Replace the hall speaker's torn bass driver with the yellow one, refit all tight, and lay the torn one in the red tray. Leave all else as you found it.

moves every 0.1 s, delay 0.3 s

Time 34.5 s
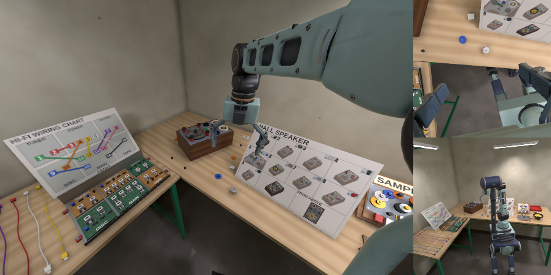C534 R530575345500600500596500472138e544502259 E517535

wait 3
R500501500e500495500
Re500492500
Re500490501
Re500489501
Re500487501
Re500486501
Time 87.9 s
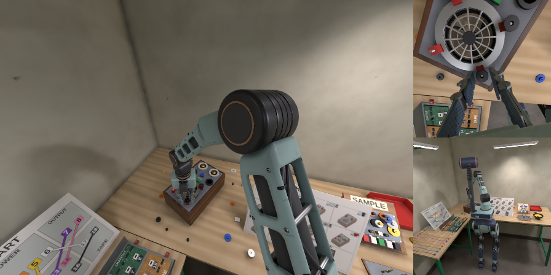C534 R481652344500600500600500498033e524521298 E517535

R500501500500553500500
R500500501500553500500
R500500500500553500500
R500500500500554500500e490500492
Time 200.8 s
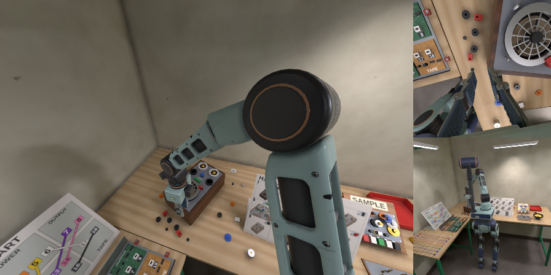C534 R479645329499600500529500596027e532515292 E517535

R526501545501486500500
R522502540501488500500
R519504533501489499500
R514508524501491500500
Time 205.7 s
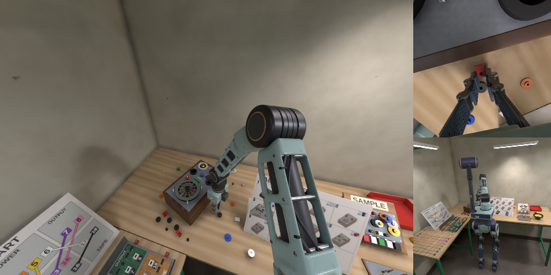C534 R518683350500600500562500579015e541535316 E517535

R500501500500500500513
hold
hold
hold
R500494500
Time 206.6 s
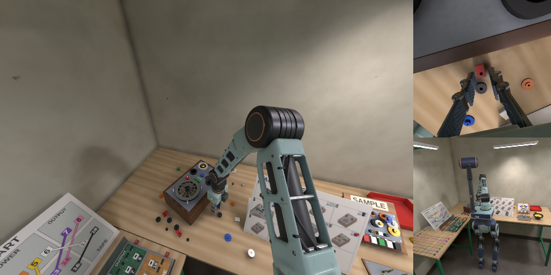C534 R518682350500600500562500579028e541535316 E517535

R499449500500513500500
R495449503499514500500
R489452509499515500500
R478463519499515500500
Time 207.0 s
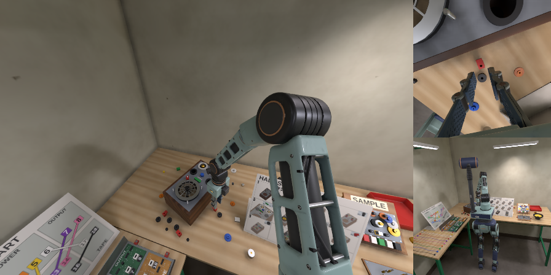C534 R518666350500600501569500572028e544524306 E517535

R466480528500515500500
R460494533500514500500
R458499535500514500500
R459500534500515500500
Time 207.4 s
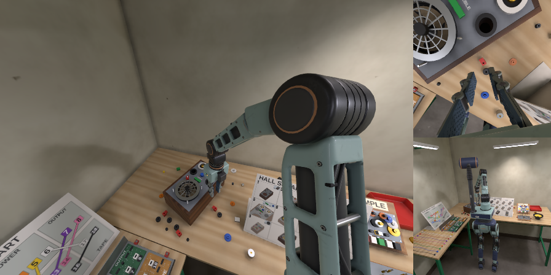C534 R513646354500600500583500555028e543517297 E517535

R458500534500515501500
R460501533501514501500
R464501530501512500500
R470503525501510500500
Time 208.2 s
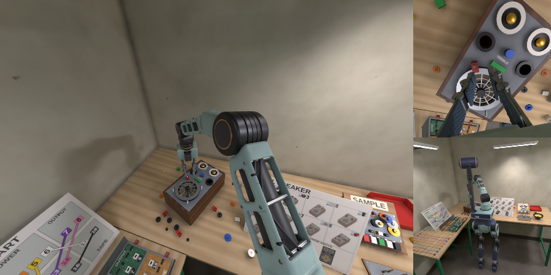C534 R479645381500600499598500518028e522538314 E517535

hold
R500508499500501500500
R499517499
R499520500500501500500
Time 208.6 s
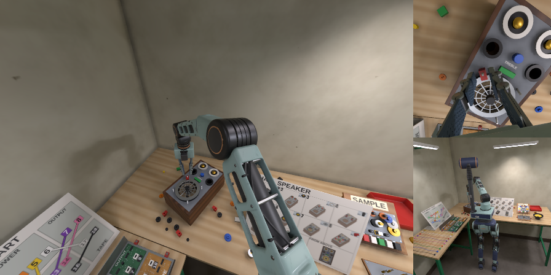C534 R476647384500600500599500512028e519542316 E517535

R500516501
R500509500
R500503500
hold
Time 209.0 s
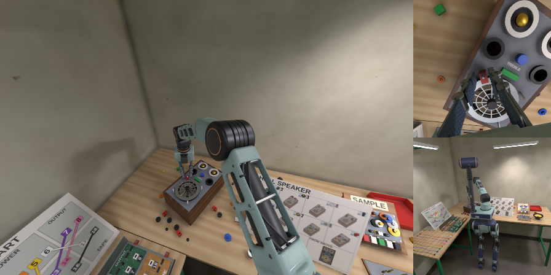C534 R476653384500600500599500510028e518544317 E517535

hold
R500499500500500500484
hold
hold
hold
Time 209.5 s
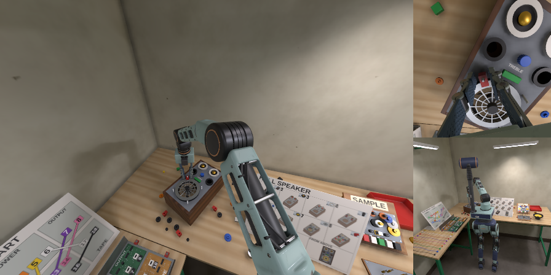C534 R476655384500600500599500510028e518545318 E517535

R500499500500500500494
R500493500
R500486500
R500480500
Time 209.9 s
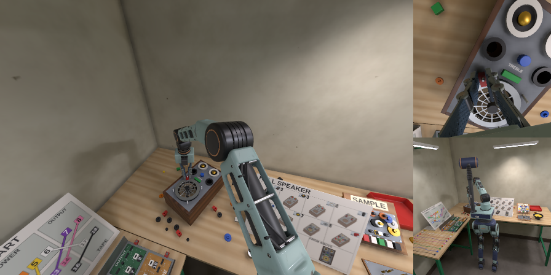C534 R476655384500600500599500510015e518545318 E517535

R500479500
R500486500
hold
hold
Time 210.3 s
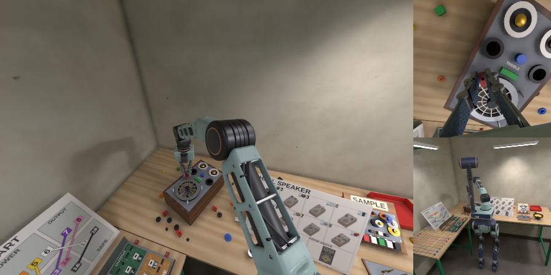C534 R476650384500600500599500510015e519543317 E517535

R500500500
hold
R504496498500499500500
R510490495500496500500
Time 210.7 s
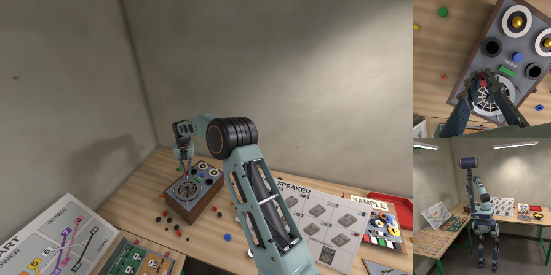C534 R476646384500600500599500510015e519541316 E517535

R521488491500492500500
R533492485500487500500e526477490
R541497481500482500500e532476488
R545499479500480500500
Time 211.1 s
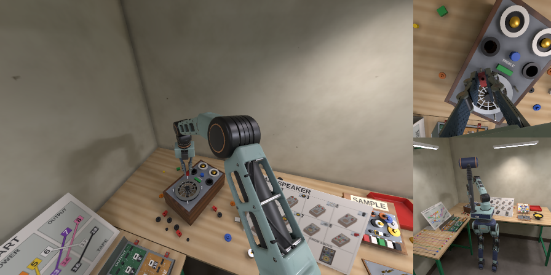C534 R478644383500600500599500513015e521539314 E517535

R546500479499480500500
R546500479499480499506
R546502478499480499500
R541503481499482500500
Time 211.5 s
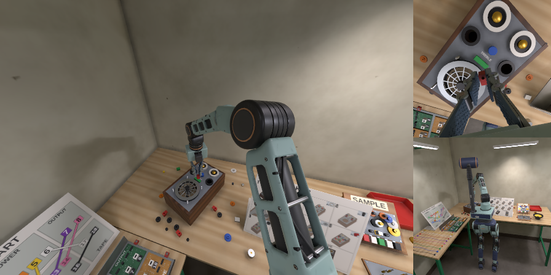C534 R494642375499600501593500537016e533528309 E517535

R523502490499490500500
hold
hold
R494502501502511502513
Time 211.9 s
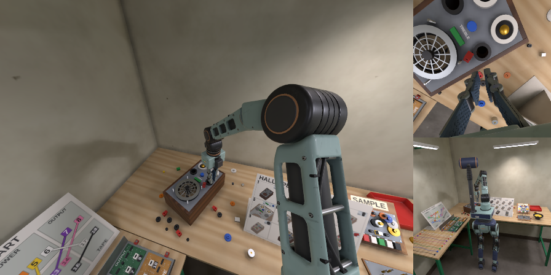C534 R514643367499600500578500562012e545521303 E517535

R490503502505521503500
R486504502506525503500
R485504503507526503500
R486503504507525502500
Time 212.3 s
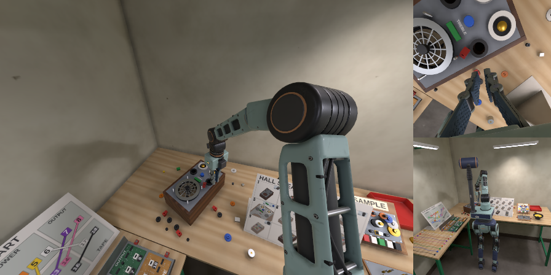C534 R514643366498600501581501559012e545520301 E517535

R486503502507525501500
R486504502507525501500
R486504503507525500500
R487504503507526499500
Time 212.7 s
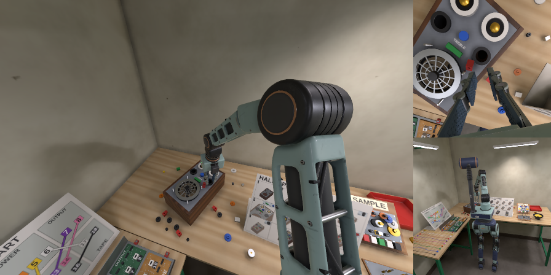C534 R509645367497599511596500529025e539518298 E517535

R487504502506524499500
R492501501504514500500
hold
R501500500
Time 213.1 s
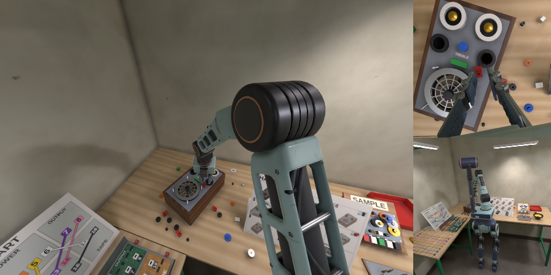C534 R502647368504597522599500486025e527518295 E517535

hold
hold
hold
R501508502
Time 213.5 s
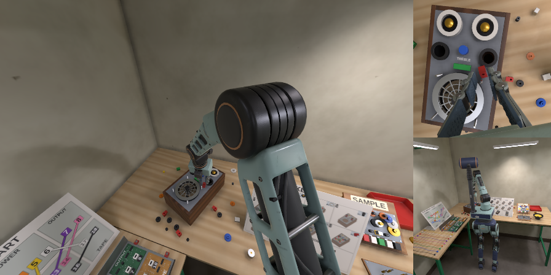C534 R500647369507597525597500474025e522519294 E517535

R502516504
R502518505
R501514504500501500500
R501508502
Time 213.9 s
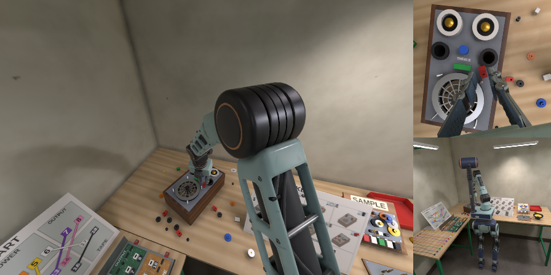C534 R501648369506597525597500474025e522519295 E517535

R500502501500500500500
hold
hold
R500500499500500500487
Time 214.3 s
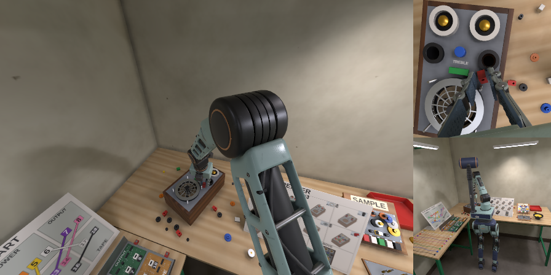C534 R501655370507597525596500473025e520523298 E517535

hold
R500500500
hold
R499500500500500500494
hold
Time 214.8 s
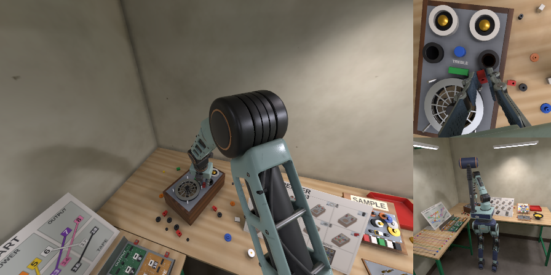C534 R501655370507597525596500474016e520522298 E517535

R500499500
R500494500
R500487500
R500481500
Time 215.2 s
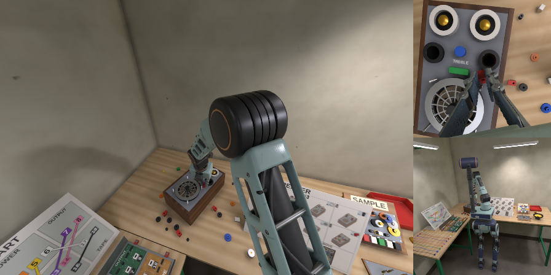C534 R501655370507597525596500474015e520523298 E517535

R500479500
R501487500
hold
R500500501
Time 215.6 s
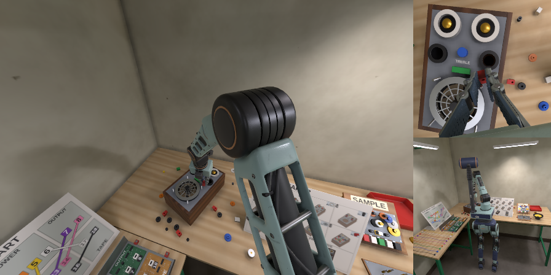C534 R501649370507597525596500474015e522520296 E517535

hold
R502500499499500500500
R512500496496502501500
R522500493491504503500
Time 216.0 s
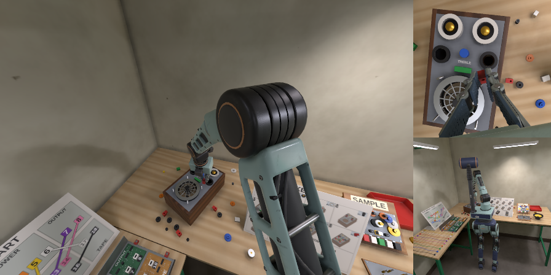C534 R501646370507597525596500474015e523519294 E517535

R530499491488506504500
R536499489486507505500
R536499489486507506500
R536501489486507506500
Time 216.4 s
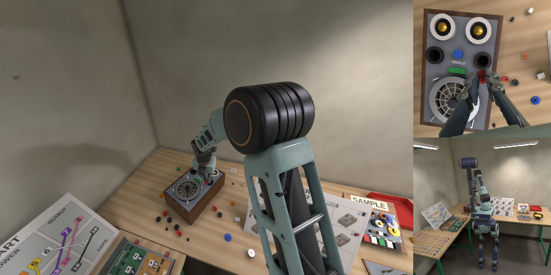C534 R506646369506598519596500471015e527519296 E517535

R533508489486507506500
R529517490486507506500
R519527494487507506500
R509535497487507507500
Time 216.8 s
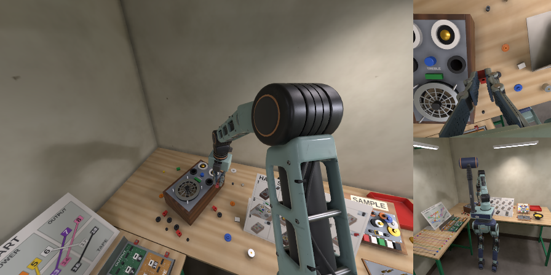C534 R521646364499600498592500461015e539520300 E517535

R503539498487507507500
R500538500488507507500
R500537499489507508500
R500537499489506508500
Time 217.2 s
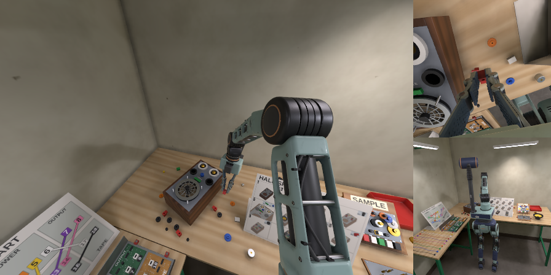C534 R530654362489597480588500452015e547530312 E517535

R500534499493504506500
R499529500496503503500
R499521500
R500516500
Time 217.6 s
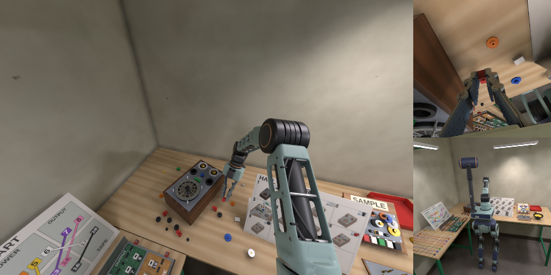C534 R530673361474589462582499443015e554549325 E517535

R500508500
hold
hold
R501501500501500500522
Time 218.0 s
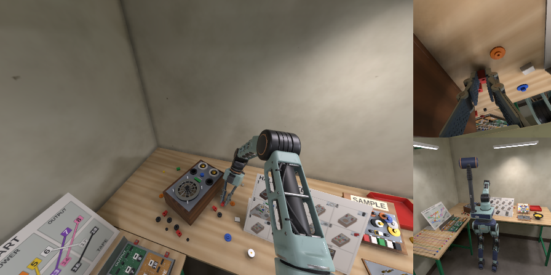C534 R530683361470586459580499440015e556559329 E517535

hold
R500501500
hold
hold
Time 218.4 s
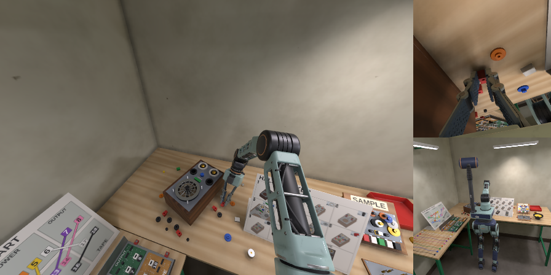C534 R530683361470587460580500440016e556559329 E517535

hold
R500494500
R500484500
R500472500501499499500
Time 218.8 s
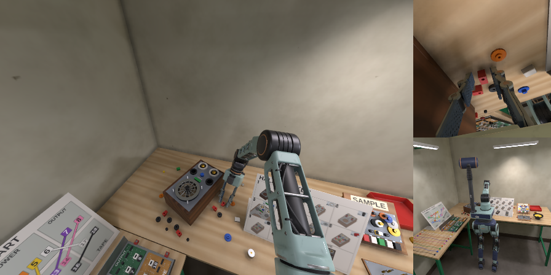C534 R530684361470587460580500440037e556559329 E517535

R500462500503497497500
R500455500506496496500
R500449501507495495500
R497449501507495495500
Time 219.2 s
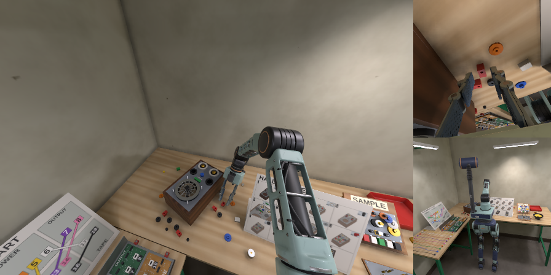C534 R530677361471587460581500441037e555553327 E517535

R489451501508495495500
R476460501508494495500
R461477502507494495500
R451491503507495495500
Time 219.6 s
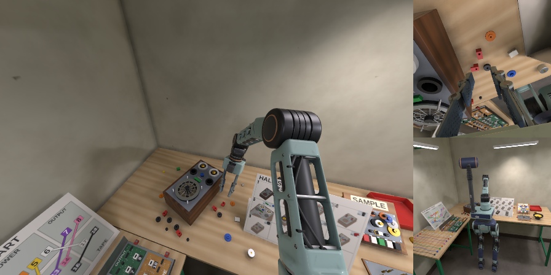C534 R530656361480593468584500446037e551535316 E517535

R447498503508495495500
R446500503509495496500
R447500503509495496500
R449500503509495496500
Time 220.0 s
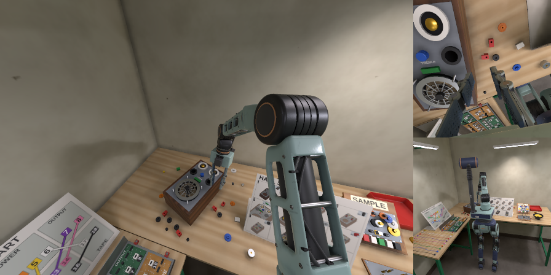C534 R515644362489597479589500454037e540526307 E517535

R454500502508495497500
R463502502507496498500
R472505502505497498500
R481505502504498499500
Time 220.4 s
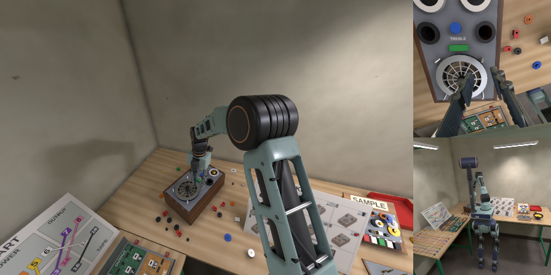C534 R492644363497600491592499461037e526525304 E517535

R492503501
hold
hold
hold
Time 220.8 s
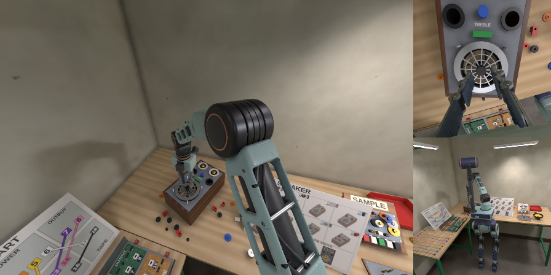C534 R479646364501600499594499465037e518527303 E517535

R501508499
R502516499
R501519500
R500515501
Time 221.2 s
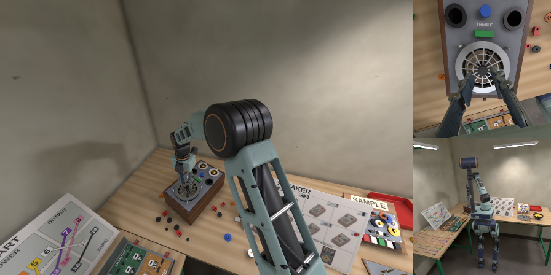C534 R478646364500600500594500465037e518527303 E517535

R500509500
hold
hold
hold
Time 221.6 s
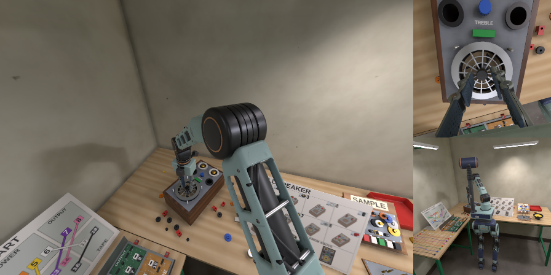C534 R479653364500600500594500465037e517530305 E517535

R500500500500500500475
hold
hold
hold
hold
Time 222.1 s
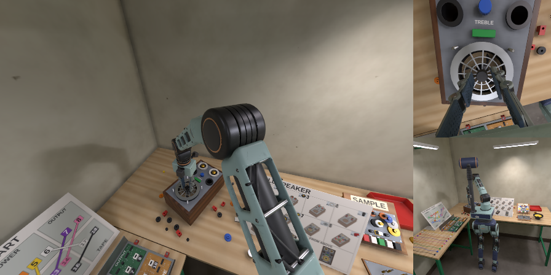C534 R479654364500600500594500465035e517530305 E517535

hold
R500496500
R500490500
R500483500
